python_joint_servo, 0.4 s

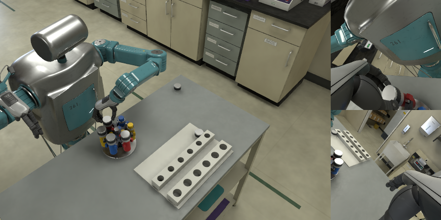R joints 142 77 -57 131 115 -116 61, 299 -313 322, 0 0 -100, 100 -1 0, 96, tips 15 -12 123, 21 106 124, 4 106 125. L joints 105 17 -77 102 124 -79 -55, 356 -24 141, 1 -2 -100, 77 64 0, 32, tips 16 -23 124, 22 -70 125, 4 -71 125. Torso joints 209. Base. Camera 1035 -568 1016, -40 59 -70, 83 56 1
right.servo_j([2.483, 1.344, -0.996, 2.294, 2.013, -2.020, 1.060])
right.gripper.move(0.096)
right.move_thumb(0.015, -0.012, 0.123)
right.move_index(0.021, 0.106, 0.124)
right.move_middle(0.004, 0.106, 0.125)
left.servo_j([1.830, 0.303, -1.353, 1.782, 2.170, -1.384, -0.958])
left.gripper.move(0.032)
left.move_thumb(0.016, -0.023, 0.124)
left.move_index(0.022, -0.070, 0.125)
left.move_middle(0.004, -0.071, 0.125)
torso.move(0.209)
base.move(0.000, 0.000, 0.000)

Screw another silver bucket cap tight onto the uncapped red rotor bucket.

right.servo_j([2.481, 1.345, -0.997, 2.295, 2.013, -2.018, 1.059])
left.servo_j([1.806, 0.168, -1.332, 1.614, 2.231, -1.622, -1.269])
left.gripper.move(0.028)
left.move_thumb(0.016, -0.022, 0.124)
left.move_index(0.022, -0.070, 0.126)
left.move_middle(0.004, -0.072, 0.125)
